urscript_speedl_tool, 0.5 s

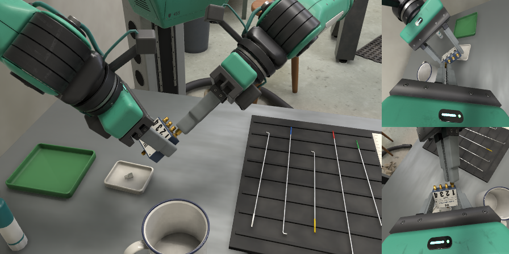R -56 337 393, 51 82 26, 46 0 -89, 54. L -12 314 392, -73 57 -37, 9 63 77, 5. Camera 447, -1 63 78, 100 2 0

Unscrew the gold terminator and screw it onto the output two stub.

speedl(in_tool([0.000, 0.000, 0.000, 0.00, 0.00, 0.00]), a=5) # right
rq_move(153) # right
speedl(in_tool([0.000, 0.000, 0.000, 0.00, 0.01, -2.02]), a=5) # left
rq_move(255) # left
